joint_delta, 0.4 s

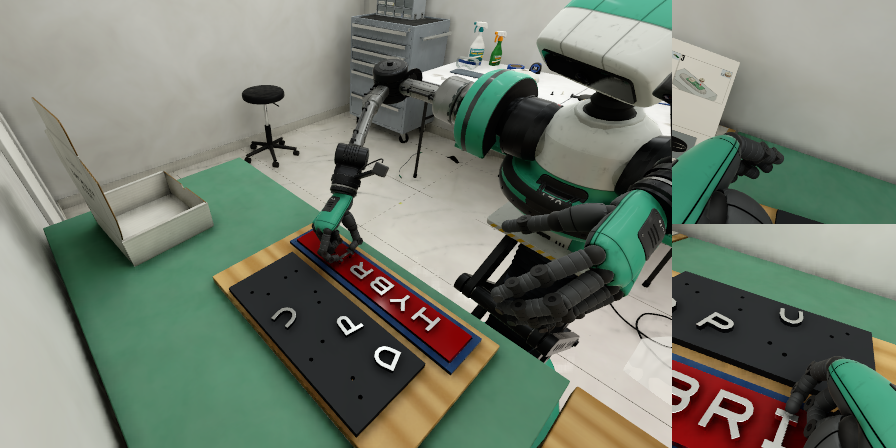R joints 22 93 -26 129 79 -35 44, 446 -236 40, -4 41 -91, 100 9 0, 21, tips 17 22 107, 18 70 108, 6 45 63, -10 42 56, -22 42 51. L joints 73 53 -33 138 -126 89 -63, 471 92 305, 40 -71 -58, -86 -51 4, 96, tips 15 12 123, 21 -106 124, 4 -106 125, -13 -107 122, -28 -104 102. Torso joints 218. Camera 786 207 573, -46 -64 -62, -81 59 -1

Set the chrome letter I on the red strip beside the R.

R495490497495490501500485t501510497i501490496m500499500r500499501l500500500 L501499499498499500499500
